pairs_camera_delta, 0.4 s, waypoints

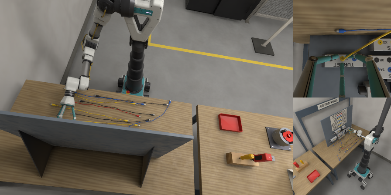R -519 192 1007, -13 98 -18, 90 4 -43, 27, tips 0 -20 200, 18 10 200, -17 10 199. Base. Camera 1964, 13 -44 -89

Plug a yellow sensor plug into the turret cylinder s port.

position x=+0 y=-1 z=+2 rotation rx=-2.3 ry=-0.6 rz=-0.2 grip=-1 thumb thumb_x=+0 thumb_y=+1 thumb_z=+0 index index_x=-1 index_y=-1 index_z=-1 middle middle_x=+0 middle_y=+0 middle_z=+0 | base forward=+0 left=+0 turn_left=+0.0
